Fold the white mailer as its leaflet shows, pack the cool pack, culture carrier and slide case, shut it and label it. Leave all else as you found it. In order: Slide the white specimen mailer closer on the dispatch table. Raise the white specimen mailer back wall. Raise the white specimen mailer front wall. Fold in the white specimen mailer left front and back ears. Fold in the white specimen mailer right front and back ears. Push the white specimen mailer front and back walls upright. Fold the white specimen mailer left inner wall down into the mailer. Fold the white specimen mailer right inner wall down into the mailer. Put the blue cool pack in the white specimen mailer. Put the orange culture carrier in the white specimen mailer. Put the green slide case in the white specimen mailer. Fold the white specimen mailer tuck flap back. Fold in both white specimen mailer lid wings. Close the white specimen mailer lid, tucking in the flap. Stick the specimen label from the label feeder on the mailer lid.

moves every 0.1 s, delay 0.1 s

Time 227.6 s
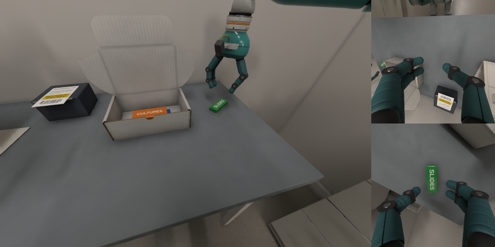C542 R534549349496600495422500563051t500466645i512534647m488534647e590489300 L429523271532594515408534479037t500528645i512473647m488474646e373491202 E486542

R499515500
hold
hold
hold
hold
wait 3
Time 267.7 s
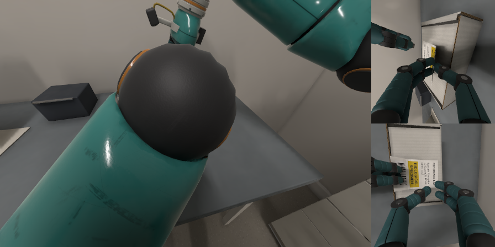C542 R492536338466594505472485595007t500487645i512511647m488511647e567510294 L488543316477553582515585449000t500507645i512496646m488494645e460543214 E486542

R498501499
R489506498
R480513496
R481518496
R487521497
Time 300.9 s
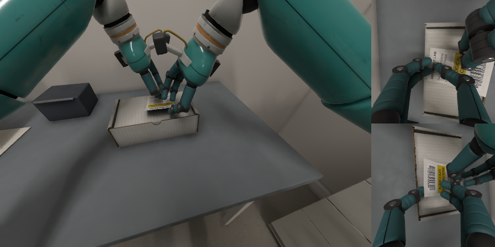C542 R494543317454588513476474594029t500476645i512523647m488522647e579526278 L481545334526594522526516405005t500511645i512489646m488490646e441518258 E486542

R501500498
R501501498
hold
hold
hold
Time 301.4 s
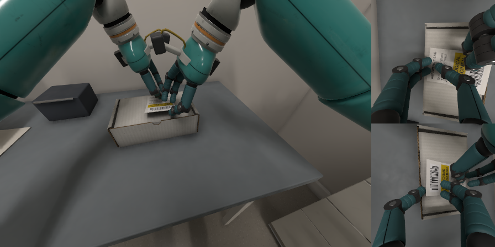C542 R494543315455589511475476594029t500476645i512523647m488522647e579526279 L481545334526594523526516405006t500512645i512489646m488489647e441518258 E486542

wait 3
R499501502
hold
R500501502499499500500 Lt500510503
hold
R500501501
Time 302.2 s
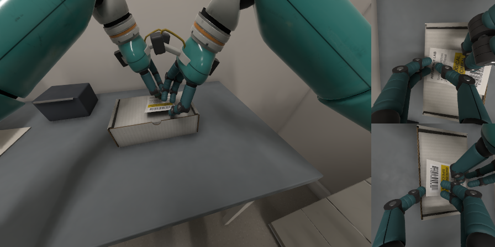C542 R494543316455589510475476594029t500476645i512523647m488522647e578526279 L481545334526594523526516405007t500513646i512489646m488488647e441518258 E486542

R501501499 Lt500509503
R502500497
R503500496
R505498495
R521490496 Lt500508503
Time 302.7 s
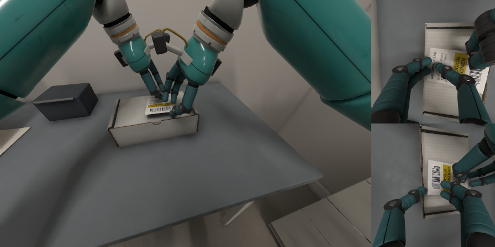C542 R495543314455589510474476594029t500476645i512523647m488522647e579526278 L481545334526594523526516405007t500513645i512489646m488488647e441518258 E486542

R537481498
R546479501500500500500
R548481504e544481499
R548483507e546477498 Lt500507502
R548484510
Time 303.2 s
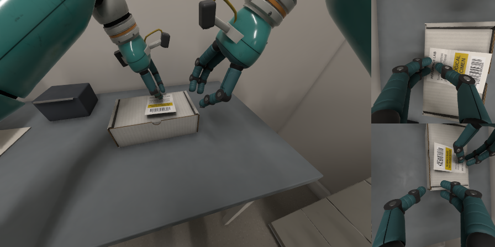C542 R514534313455588511475476594029t500476645i512523647m488522647e596522276 L481545334526594523526516405007t500513646i512489646m488488647e441518258 E486542

R548486511
R545487510
R528493506 L499514501m500478505
R509499503 Lt500506502
R500501502 Lm500479505
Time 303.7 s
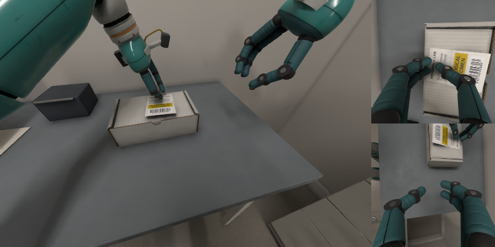C542 R538526317454588510475476594029t500476645i512523647m488522647e613513271 L481545334526594523526516405007t500513645i512489646m488488647e440518258 E486542

hold
Rt500496500i500504500m500505500 L499512501t500506503m500480506
Rt500487500i500513500m500513500 L499503501t500505503
Rt500482500i500518500m500518500 L500493498
L505488482m500487503
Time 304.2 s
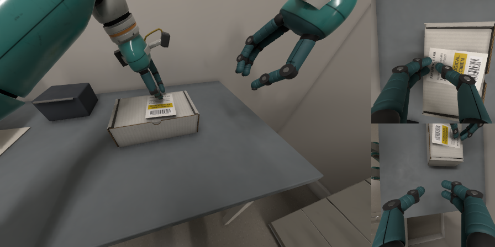C542 R538526317455588510475476594038t500472645i512527647m488527647e613513271 L481544334526594522526515405012t500514646i512489646m488482649e441518258 E486542

L511486466t500499499m500511497
R500501499 L511496464t500496498m500518495
L508505474t500496498m500517495
L504512487t500497499
L501515496
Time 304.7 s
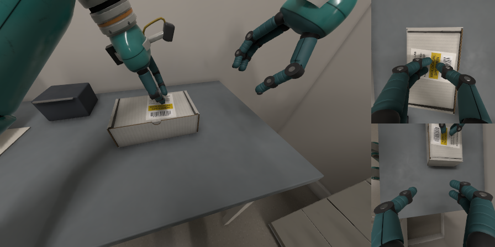C542 R538525317454588510475476594066t500458645i512541647m488541647e613513271 L486541320526594522526515405010t500514646i512489646m488485648e441524251 E486542

L500516499
L500515500
L500510500
L499509500
L499502500
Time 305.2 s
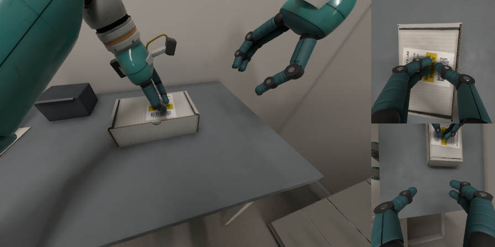C542 R538526317455588510475476594066t500458645i512541647m488541647e613513271 L486545319526594522525515405006t500512645i512489646m488488646e441526249 E486542

L501495500
L508492501m500501500
L515492502
L514499502
L510505502
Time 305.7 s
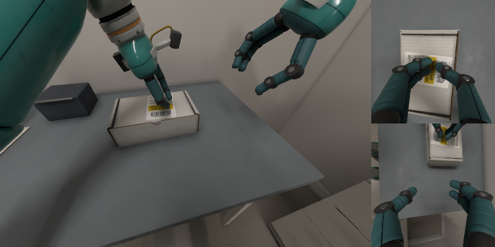C542 R538525317455588510475476594066t500458645i512541647m488541647e613513271 L489542320526594521526514404006t500512646i512489646m488489647e443525251 E486542

L505508501
L502509500
L500510500
L500510500
hold
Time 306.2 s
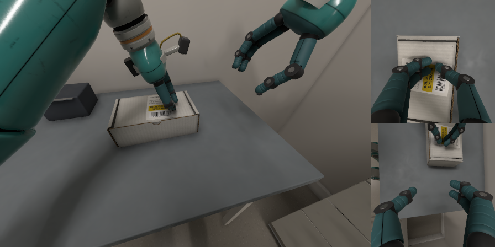C542 R538526317455588510475476594066t500458645i512541647m488541647e613513271 L492545320526594522525515404006t500512646i512489646m488489646e445525251 E486542

L500508500
L499502500t500501500
L499495503
L496491518m500501501
L494492533
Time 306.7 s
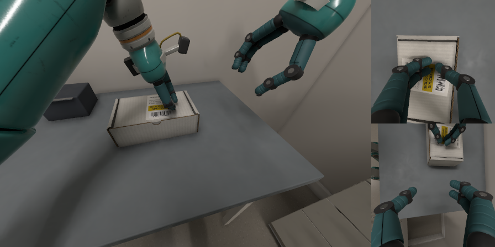C542 R538526317455589510475477594066t500458645i512541647m488541647e613513271 L492545321526594521526514404006t500512645i512489646m488489646e445525251 E486542

L494499533
L495504524
L497507513
L499508504
L500509500
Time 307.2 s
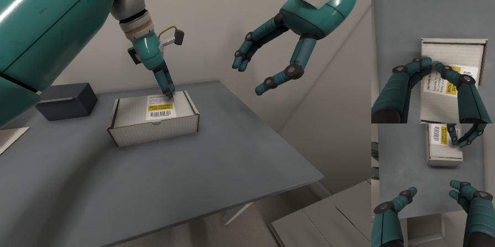C542 R538526317455589510475476594066t500458645i512541647m488541647e613513271 L489544334526594521525514404006t500513645i512489646m488489647e446516259 E486542

L500511499m500499500
L500512499
L500510499m500498501
L500503499t500500501
L497496498
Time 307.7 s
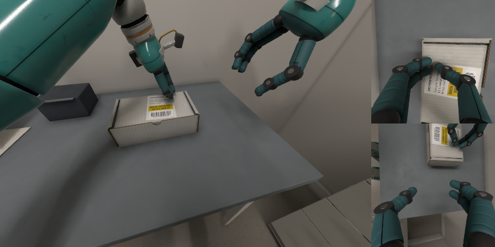C542 R538526317455589510475476594066t500458645i512541647m488541647e613513271 L489545335526594522525515405006t500512645i512489646m488489646e446517259 E486542

L484493496
L471492494
L471499494m500501500
L479505496
L490508498
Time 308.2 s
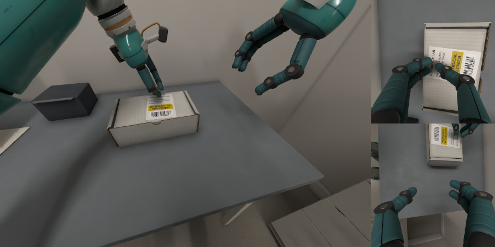C542 R538525317455588510475476594066t500458645i512541647m488541647e613513271 L480543332526594521526515404007t500512646i512489646m488488647e440518257 E486542

L497509499
L500510500
L500511500
L500512500
L500510500
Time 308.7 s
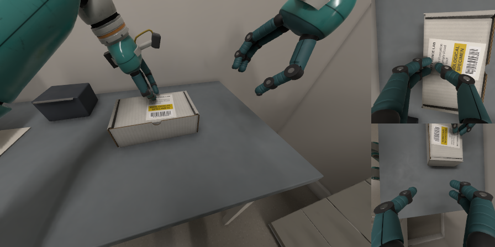C542 R538526317455588510475476594066t500458645i512541647m488541647e613513271 L477545332526594522525515404006t500512645i512489646m488489646e438520256 E486542

L500504500
L500497497
L503494482t500501500
L507493466
L507498466
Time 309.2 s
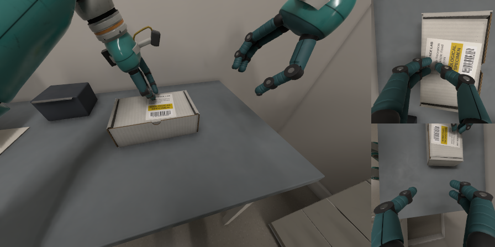C542 R538526317455589510475477594066t500458645i512541647m488541647e613513271 L477543329526594521526514404006t500512646i512489646m488488647e438521254 E486542

L505503476e492510486
L503508488e488503492
L500510496e490500496
L500510499
L500509500
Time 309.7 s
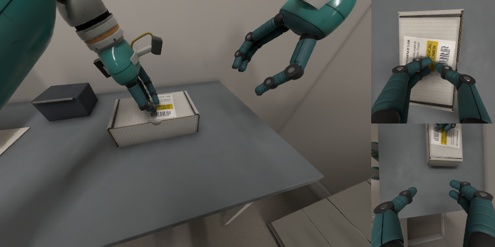C542 R538526317455588510475476594066t500458645i512541647m488541647e613513271 L480545318526594522526515404006t500513645i512489646m488489647e434526248 E486542

L500510500
hold
Lt500500501
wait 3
Lt500501501m500501501
hold
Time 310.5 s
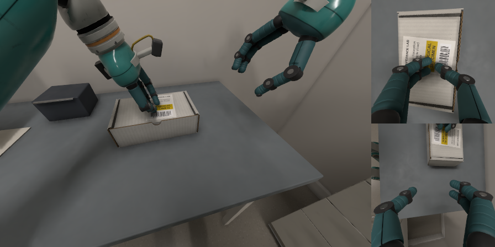C542 R538526317455589510475476594066t500458645i512541647m488541647e613513271 L480546318526594522525515404006t500512645i512489646m488488646e434526248 E486542

R500499501
hold
Lt500502501m500501501
Lm500501502
Lt500502502
L499507500t500507501i500495500m500496502
L500495500t500517501i500486500m500485502e496497504
L496482498t500529500i500479500m500475501e485488510
L479475489t500530499i500474500m500469499e461482504
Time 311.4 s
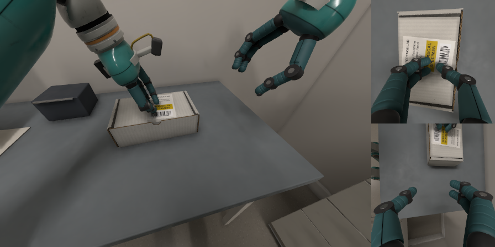C542 R538526317455589510475477594066t500458645i512541647m488541647e613513271 L480545318526594521525514404016t500518646i512485646m488485648e433525248 E486542

L460479478t500516499m500481498e439479492
L452484473m500491499e430475482
L451484472t500499500e433470477
L451483473e438467472
L451484472e448472466
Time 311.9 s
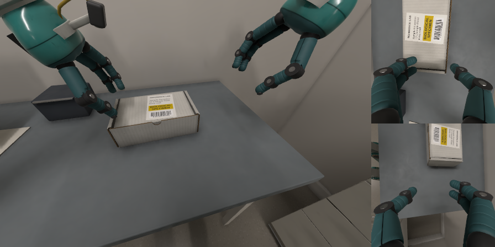C542 R538525317454588510475476594066t500458645i512541647m488541647e613513271 L460533307526594522526515405067t500543646i512460646m488458647e403513243 E486542

L451484472
L455485474m500501500
L473492484
L491498495
hold
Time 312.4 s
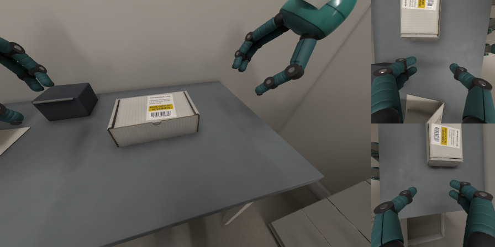C542 R538526317454588510475476594066t500458645i512541647m488541647e613513271 L438525293526594522526515405067t500542646i512459646m488459647e384502226 E486542

hold
R500500500
hold
hold
hold
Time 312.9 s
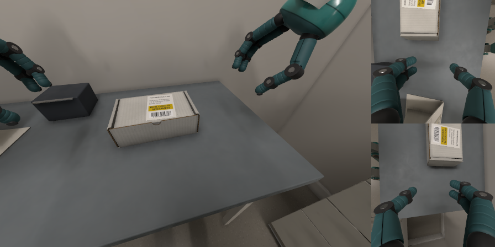C542 R538526317455588510475476594066t500458645i512541647m488541647e613513271 L437525293526594521526514404066t500542646i512459646m488459647e383502226 E486542

hold
hold
hold
hold
hold
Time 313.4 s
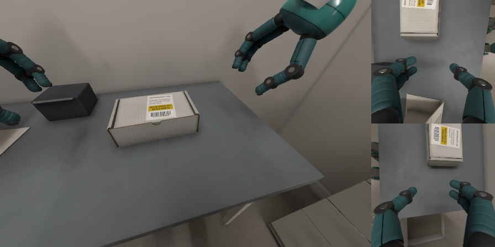C542 R538526317455589510475476594066t500458645i512541647m488541647e613513271 L437525293526594521526514404066t500542646i512459646m488459647e383502226 E486542

done
